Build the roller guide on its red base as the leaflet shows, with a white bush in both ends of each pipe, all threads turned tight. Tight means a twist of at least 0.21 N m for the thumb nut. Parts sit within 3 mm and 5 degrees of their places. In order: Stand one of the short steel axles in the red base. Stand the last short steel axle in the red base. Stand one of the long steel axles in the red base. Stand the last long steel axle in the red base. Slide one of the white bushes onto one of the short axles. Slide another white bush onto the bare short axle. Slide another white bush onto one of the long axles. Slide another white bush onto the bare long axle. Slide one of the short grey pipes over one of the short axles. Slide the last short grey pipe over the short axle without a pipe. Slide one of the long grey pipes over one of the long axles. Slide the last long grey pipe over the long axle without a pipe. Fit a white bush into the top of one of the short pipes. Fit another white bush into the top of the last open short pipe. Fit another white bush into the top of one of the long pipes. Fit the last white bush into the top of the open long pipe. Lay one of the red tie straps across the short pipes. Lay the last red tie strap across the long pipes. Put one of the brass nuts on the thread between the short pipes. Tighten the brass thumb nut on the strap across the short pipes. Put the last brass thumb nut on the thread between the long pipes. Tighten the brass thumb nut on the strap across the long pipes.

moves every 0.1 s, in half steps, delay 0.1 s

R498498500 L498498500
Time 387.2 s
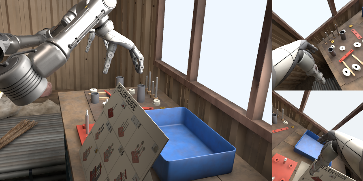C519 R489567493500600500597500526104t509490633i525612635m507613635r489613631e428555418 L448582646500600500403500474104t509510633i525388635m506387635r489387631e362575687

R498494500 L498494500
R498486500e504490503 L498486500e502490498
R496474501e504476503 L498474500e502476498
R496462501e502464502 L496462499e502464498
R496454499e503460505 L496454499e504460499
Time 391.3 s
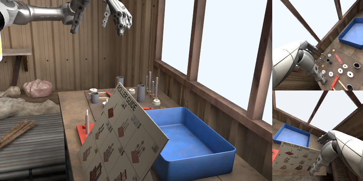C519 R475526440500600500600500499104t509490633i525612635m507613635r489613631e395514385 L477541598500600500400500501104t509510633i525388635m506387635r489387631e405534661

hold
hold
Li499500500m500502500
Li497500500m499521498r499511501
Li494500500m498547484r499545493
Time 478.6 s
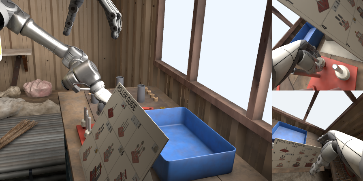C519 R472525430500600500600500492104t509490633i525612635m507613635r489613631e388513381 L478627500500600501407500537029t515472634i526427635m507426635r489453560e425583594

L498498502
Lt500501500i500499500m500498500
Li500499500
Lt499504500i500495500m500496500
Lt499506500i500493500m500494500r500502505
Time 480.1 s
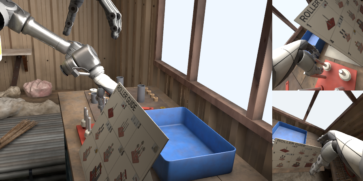C519 R472525430500600500600500492104t509490633i525612635m507613635r489613631e388513381 L478609500500600501407500537044t514480634i526419636m507419635r489456571e429577594

L496430545t501493499i499503500m500502500r500500499
L494454571t500499500i500502500m500501501r500501500
L490478593t500497500i500502500m500501500r500501500
L487496603500502502500t500502500i501500500r500500501
L485510608i500499500
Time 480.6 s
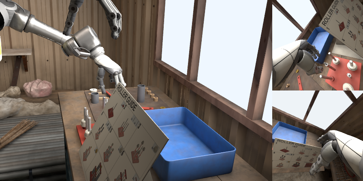C519 R472525430500600500600500492104t509490633i525612635m507613635r489613631e388513381 L476596517500600500407500537038t514476634i526422635m507421635r489457571e431570607

L483516606500502500500i500499500e456502598
L481520604e450500597
L479522604e444500593
L477524604500502502500
L475522603
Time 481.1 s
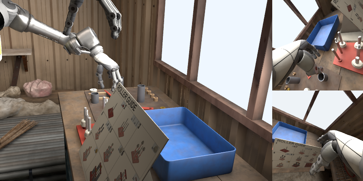C519 R472525430500600500600500492104t509490633i525612635m507613635r489613631e388513381 L471602548500600500408500539040t514477634i526421636m507421635r489457572e414571638

L473522603
L470522601500502500500
L468522601
L466522601
L466522599e420458569
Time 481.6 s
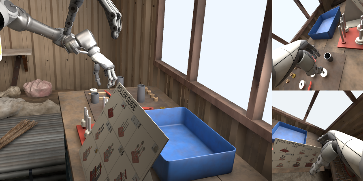C519 R472525430500600500600500492104t509490633i525612635m507613635r489613631e388513381 L463608575500600500408500540040t514477634i526421636m507421635r489457572e392566660

L464522597500502500500
L462524598
L460528596
L460532594
L461540586
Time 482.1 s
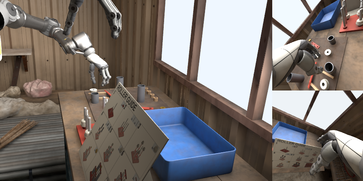C519 R472525431500600500600500492104t509490633i525612635m507613635r489613631e388513381 L454614599501600500409501541040t514477634i526421636m507421635r489457572e373555673

L464548573500502500500
L474548552
L486542527
L493528509
L498510502
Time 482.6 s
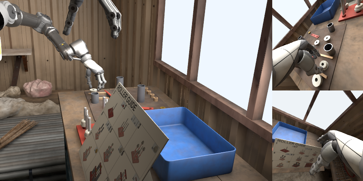C519 R472525431500600500600500492104t509490633i525612635m507613635r489613631e388513381 L448626613500600499409501542040t514477634i526421636m507421635r489457572e359550678

hold
hold
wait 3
L498498496
hold
hold
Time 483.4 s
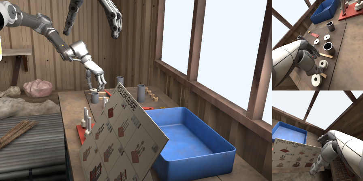C519 R472525431500600500600500492104t509490633i525612635m507613635r489613631e388513381 L448627613500600500409500542040t514477634i526421636m507421635r489457572e359551678

L498502500
L498512500
L498524500t500499500i500502500m500501500
L498530500t501496500i500505500m500504500
L498532502i500505500
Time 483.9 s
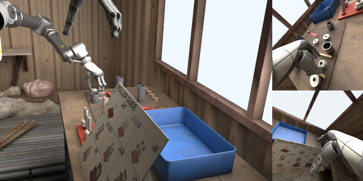C519 R472525431500600500600500492104t509490633i525612635m507613635r489613631e388513381 L448630613500600500409500542040t514477634i526421635m507421635r489457572e359554677

L498520500t501496500i500505500m500504500
L498508500t500497500i500505500m500504500
Lt500502500i500503500m500504500
Li500500499m500504500
Lt500501500m500504500
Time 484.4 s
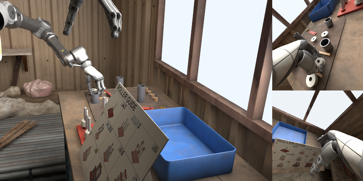C519 R472525431500600500600500492104t509490633i525612635m507613635r489613631e388513381 L448635613500600500409500542031t515474634i526428636m507427635r489457572e358557676

Li500501500m500499500
Lt500494499i499503500m500500499r500500499
Lt501493499i499504500r500500497
L498496500t500495499m500502499
L498480500t500495499i500504499m500503500r500500497
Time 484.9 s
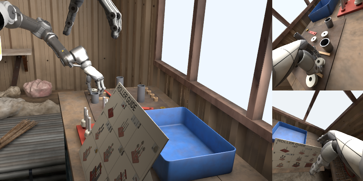C519 R472525431500600500600500492104t509490633i525612635m507613635r489613631e388513381 L448635613500600500409500542030t515474634i525428635m507428635r489457570e358557676

L500462498t500494499i500505499r500500497
L505438486t500493499r500500497
L511422467t500492499i499505499m500503499r500500497
L522420446t500491499i499505499m500504499r500499497
L530430425t500490498i499506498r500499497
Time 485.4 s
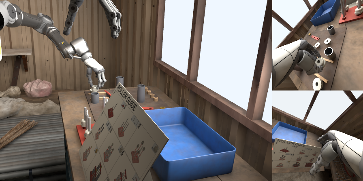C519 R472525431500600500600500492104t509490633i525612635m507613635r489613631e388513381 L450620608501600500409501542029t515474634i526429635m507429635r489456565e361551677

L535442411t500489497m500505498r500499497
L536452407t500489497r500499497
L534460403t500489498i499506499e596540450
L530464399t500489498r500499499
L528468397t500489498r500499499
